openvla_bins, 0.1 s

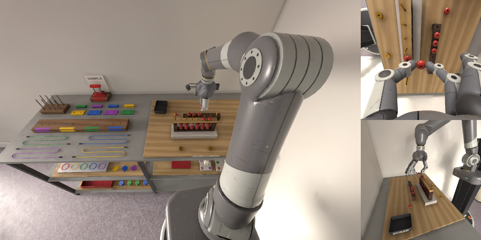R 128 -83 811, 0 61 79, -1 -79 61, 22, tips 0 -24 175, 30 102 173, 0 21 178, -30 104 172. Base. Camera 774, 0 -65 -76

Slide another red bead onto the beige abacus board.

135 126 146 128 128 128 12 128 128 128 128 128 128 128 128 128 128 128 128 128 128 128
